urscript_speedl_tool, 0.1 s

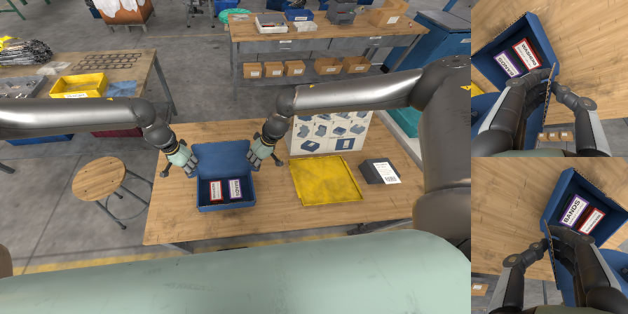R 87 608 384, -18 98 2, -78 -13 -61, 0, tips 0 -8 144, 23 6 146, 0 6 145, -23 6 146. L -189 607 352, 17 98 5, -90 14 42, 0, tips 0 9 144, 23 -4 147, 0 -5 146, -23 -5 146. Base. Head -6 56. Camera 1584, 0 83 56, 100 0 0

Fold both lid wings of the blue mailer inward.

speedl(in_tool([0.020, 0.049, 0.017, -0.10, -0.36, 0.94]), a=5) # right
rq_move(255) # right
set_thumb([0.000, 0.000, 0.000]) # right
set_index([0.000, 0.000, 0.000]) # right
set_middle([0.000, 0.000, 0.000]) # right
set_ring([0.000, 0.000, 0.000]) # right
speedl(in_tool([0.018, -0.046, 0.012, 0.12, -0.41, -0.93]), a=5) # left
rq_move(255) # left
set_thumb([0.000, 0.000, 0.000]) # left
set_index([0.000, 0.000, 0.000]) # left
set_middle([0.000, 0.000, 0.000]) # left
set_ring([0.000, 0.000, 0.000]) # left
set_base([0.000, 0.000, 0.00])
set_head([0.00, 0.00])
